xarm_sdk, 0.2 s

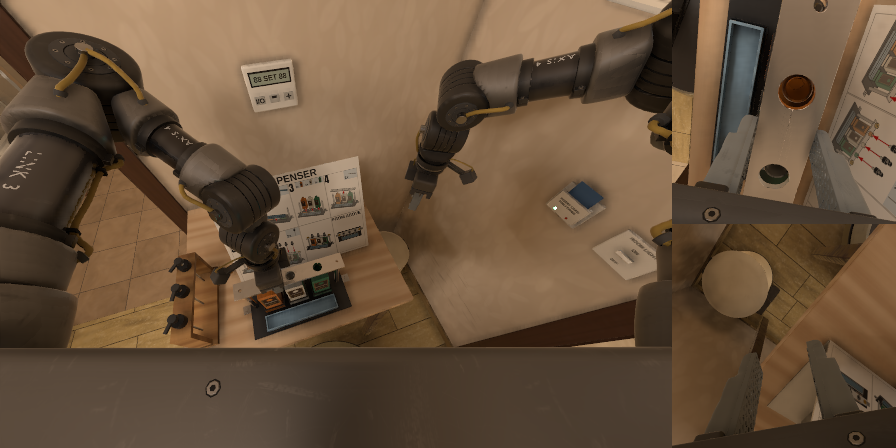R 525 -216 1011, 0 0 -100, -94 35 0, 36. L 323 145 955, 0 0 -100, 95 32 0, 41. Base. Head 0 56. Camera 121 -1 1497, 56 0 -83, 0 -100 0
right.set_servo_cartesian([525.4, -215.7, 1011.2, -179.8, -0.1, -110.6])
right.set_gripper_position(278)
left.set_servo_cartesian([323.0, 144.9, 955.0, -179.9, -0.3, 108.6])
left.set_gripper_position(319)
base.move(0.0, 0.0, 0.0)
head.move(-0.1, 56.2)

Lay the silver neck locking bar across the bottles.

right.set_servo_cartesian([525.5, -215.4, 1011.2, -179.8, -0.1, -110.6])
left.set_servo_cartesian([324.2, 144.9, 944.9, -179.9, -0.2, 108.6])
left.set_gripper_position(245)
